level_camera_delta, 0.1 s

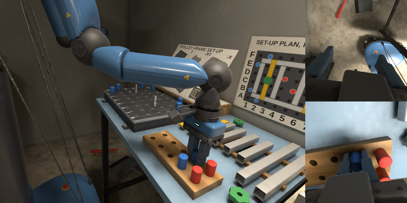R 147 291 378, 0 100 0, 51 0 -86, 24. L -350 199 1250, 0 100 0, 55 0 -83, 94. Base. Camera 331, 3 34 94, 100 -9 0

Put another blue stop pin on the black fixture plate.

R500493500500500500489 L500500500 B500500500
